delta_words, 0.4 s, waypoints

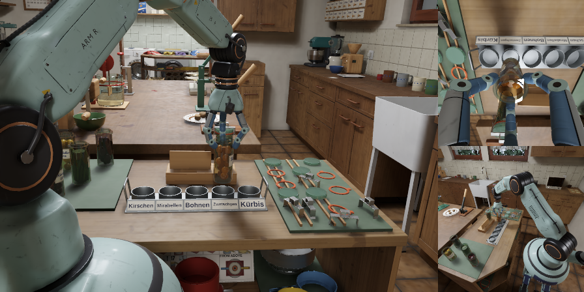R 23 296 961, 0 100 1, -91 -1 41, 49, tips 0 -33 146, 27 15 145, -29 16 146. Base. Camera 465, 1 30 95, 100 -3 0

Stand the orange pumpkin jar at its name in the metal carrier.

R right 75 up 1 near 8 tipaway 0 close 15t500515495i483490493m518488493 B500500500
